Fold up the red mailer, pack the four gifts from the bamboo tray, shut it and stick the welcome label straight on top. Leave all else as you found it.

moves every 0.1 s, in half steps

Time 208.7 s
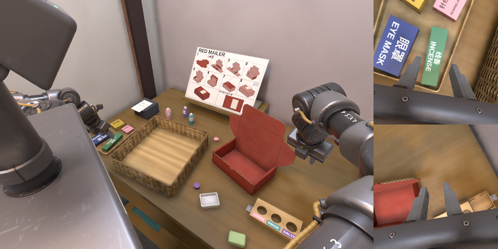C538 R591636368534590525560500420026e564560291 L387675450514594532591500459050e327591397

L494548498
L496544500e504524498
L496534500
L496526500
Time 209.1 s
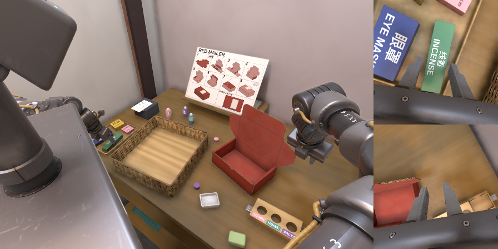C538 R591636368534590525560500420026e564560291 L386684450514594532591500459047e327595397

L498520500
L500518500
L500512500
hold
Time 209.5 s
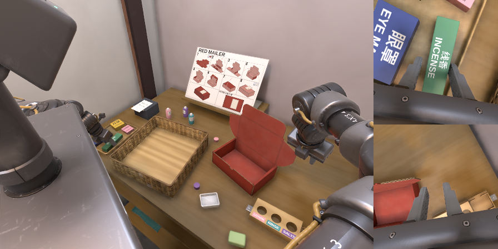C538 R591636368534590525560500420026e564560291 L386687450514594532591500460047e328597397

hold
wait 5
L500500498500500500497
hold
hold
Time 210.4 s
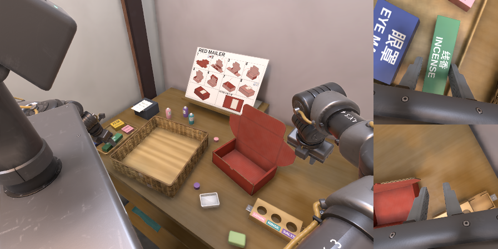C538 R591636368534590525560500420026e564560291 L385688450514594532591500460046e328597397

hold
L500500500500500500497
hold
L500498500500500500497
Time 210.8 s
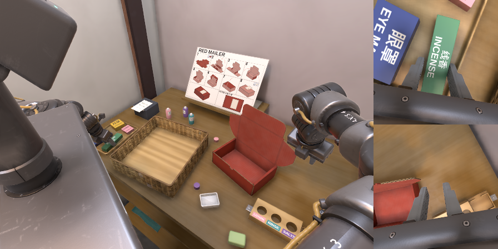C538 R591636368534590525560500420026e564560291 L385688450514594532591500460038e328597397

hold
L500500500500500500497
hold
L500500500500500500497
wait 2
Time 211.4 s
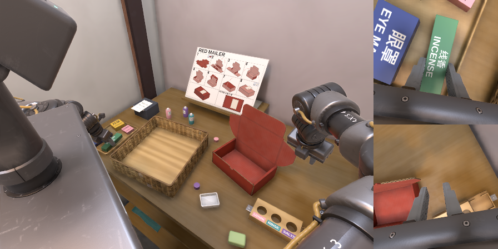C538 R591636368534590525560500420026e564560291 L385687450514594532591500460035e328597397

hold
L500478500
L500450500e494480496
L500422500e492468495
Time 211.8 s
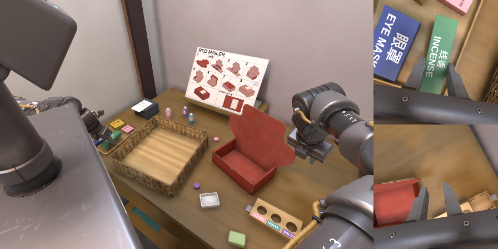C538 R591636368534590525560500420026e564560291 L385683450514594532591500459035e327595396

L504408498e496462500
L530400498500502500500e508454524
L562404500500506500500e528462552
L600428503500508500500e554452591
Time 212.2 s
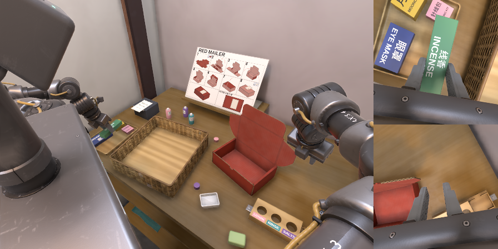C538 R591636367534590525560500420026e564560291 L391664449515594532591500458035e328587400

L630456501498510500500
L648474494498512500500
L650480488500512500500
L649484480500512500500
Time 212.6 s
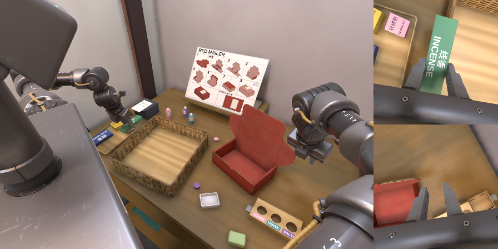C538 R591636368534590525560500420026e564560291 L419657449517594530587500451035e348580424

L644488472500512500500
L644492464500512500500
Re500502500 L646496460500512500500e671482573
Re500500500 L647498458500512500500e678462554
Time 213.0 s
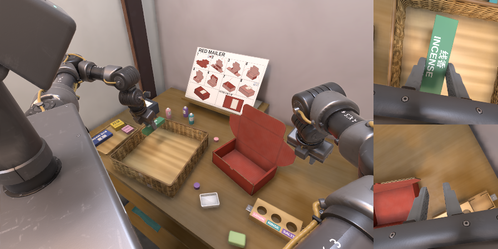C538 R591636368534590525560500420026e564560291 L451656441519594528582500443035e380578442

L646496462500512500500e683438534
L644494460500512500500e677440514
L642494460500512500500e664460499
L641496456500512498500e655482485
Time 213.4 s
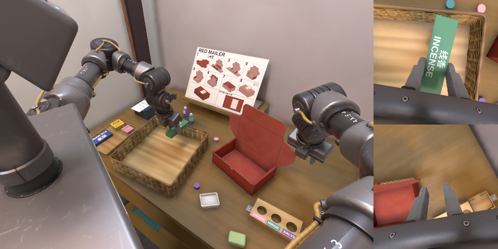C538 R591636368534590525560500420026e564560291 L480655433521594527578501437035e415568446

L641500452500512498500e647494476
L639504444500512498500e644496464
L636506439500512500500
L629508429500512500500
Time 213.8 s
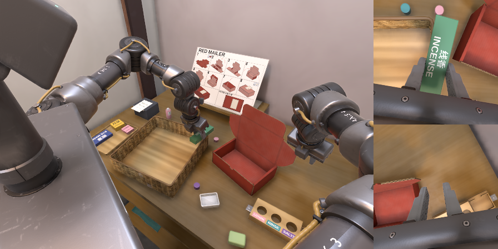C538 R591636368534590525560500420026e564560291 L505656424523594525573500432035e445567440

L627510423500512498500
L623514419500512498500
L623516417500512498500
L623516415500512498500e608514412
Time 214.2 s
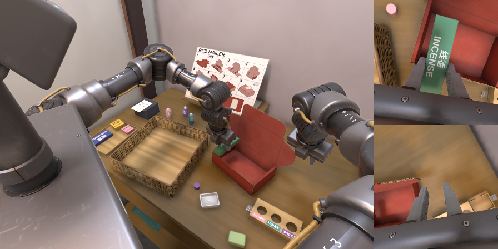C538 R591636368534590525560500420026e564560291 L533659405525594523566500425035e469570426

L621516416502512500500
L621518416502512498500
L609526422500512498500
L577552447500508498500
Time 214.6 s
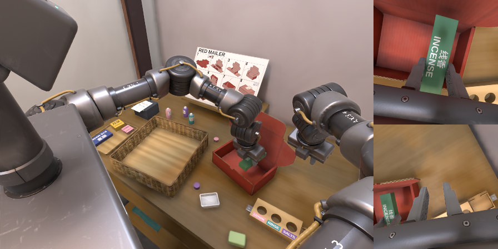C538 R591636367534590525560500420026e564560291 L556664389527594521560500420035e488575406

L540576475
L514586495
L502578504
L498562504
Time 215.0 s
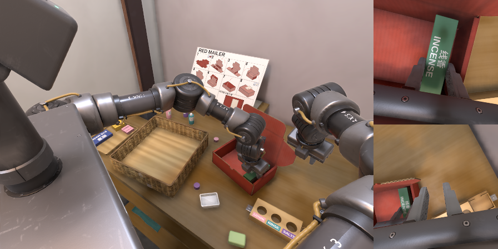C538 R591636368534590525560500420026e564560291 L560680387527594521560500420035e492586398

L498546502
L498538500
L498534500
L500522500
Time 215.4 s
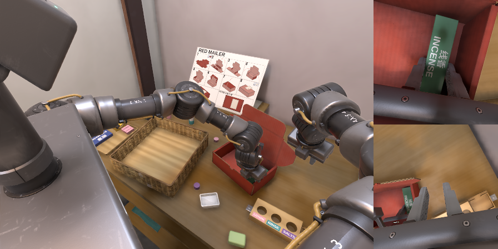C538 R591636368534590525560500420026e564560291 L559688387528594521560500420035e492592397

hold
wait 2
L498500500500500500505
hold
hold
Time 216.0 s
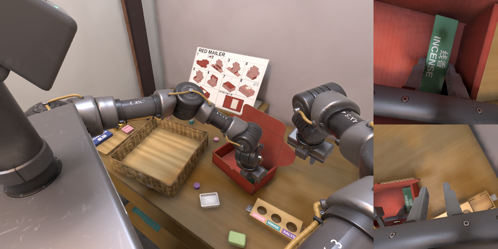C538 R591636368534590525560500420026e564560291 L559688387528594521560500420038e492593397

hold
L500488500
L500466500
L500438500
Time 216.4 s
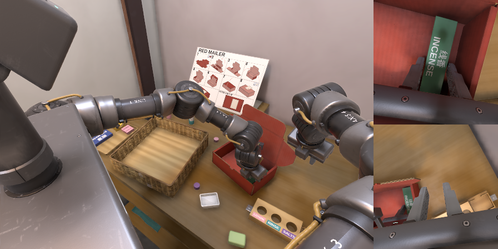C538 R591636368534590525560500420026e564560291 L559687387528594521560500420040e492591397

L500414500
L489404509
L467404522
L437424542500498502500
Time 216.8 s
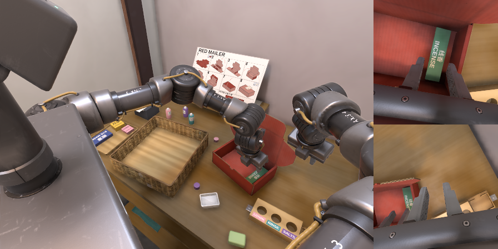C538 R591636367534590525560500420026e564560291 L558670388528594521560500420040e489579404

L406454565500496502500
L385474582500494500500
L380482586498494500500
L377484585498494502500e392478592
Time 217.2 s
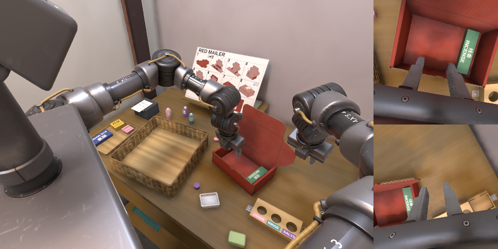C538 R591636368534590525560500420026e564560291 L536660403528594522562500422040e473573423

L379484582500494502500e389476580
L377484579500494502500
L375484577500494500500
L371488573500494500500
